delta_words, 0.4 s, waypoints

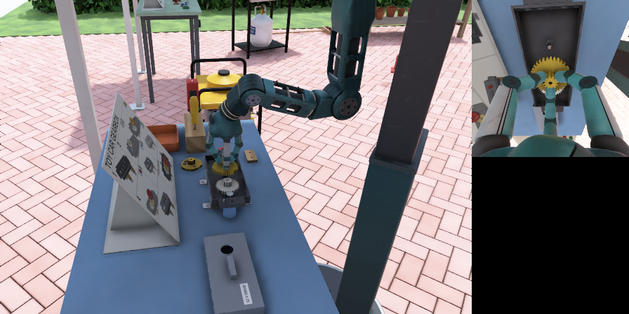R -23 599 921, -1 100 -1, 92 1 -39, 18, tips 0 -17 152, 15 9 152, -15 9 153. Base. Camera 727, 1 54 84, 100 -1 0

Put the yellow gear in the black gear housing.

R down 16 close 15t500508497i493494496m508492495 B500500500
